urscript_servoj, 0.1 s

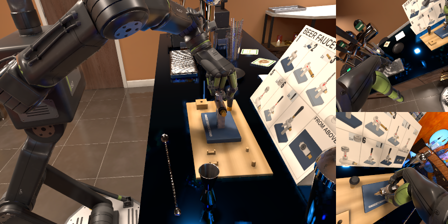R joints 124 20 -124 92 88 -85 115, 546 -158 1077, 0 0 -100, 64 -77 0, 30, tips 15 24 124, 24 68 125, 6 69 125, -10 43 56, -22 42 51. L joints 118 67 -58 127 101 -110 61, 321 261 1250, 0 0 -100, -100 0 0, 96, tips 15 12 123, 21 -106 124, 4 -106 125, -13 -107 122, -28 -104 102. Torso joints 440. Base. Camera 329 -750 1406, 8 85 -53, 99 -14 -8
servoj([2.1626, 0.3494, -2.1667, 1.6069, 1.5289, -1.4803, 2.0033]) # right
rq_move(175) # right
set_thumb([0.015, 0.024, 0.124]) # right
set_index([0.024, 0.068, 0.125]) # right
set_middle([0.006, 0.069, 0.125]) # right
set_ring([-0.010, 0.043, 0.056]) # right
set_little([-0.022, 0.042, 0.051]) # right
servoj([2.0514, 1.1711, -1.0205, 2.2177, 1.7677, -1.9241, 1.0665]) # left
rq_move(0) # left
set_thumb([0.015, 0.012, 0.123]) # left
set_index([0.021, -0.106, 0.124]) # left
set_middle([0.004, -0.106, 0.125]) # left
set_ring([-0.013, -0.107, 0.122]) # left
set_little([-0.028, -0.104, 0.102]) # left
set_torso([0.440])
set_base([0.000, 0.000, 0.0000])

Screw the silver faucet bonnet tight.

servoj([2.1784, 0.5348, -2.1388, 1.7757, 1.3678, -1.2221, 1.6039]) # right
rq_move(172) # right
set_index([0.023, 0.070, 0.125]) # right
set_ring([-0.010, 0.041, 0.061]) # right
set_little([-0.021, 0.040, 0.055]) # right
servoj([2.0518, 1.1712, -1.0204, 2.2162, 1.7675, -1.9252, 1.0649]) # left
set_base([0.000, 0.000, 0.0001])
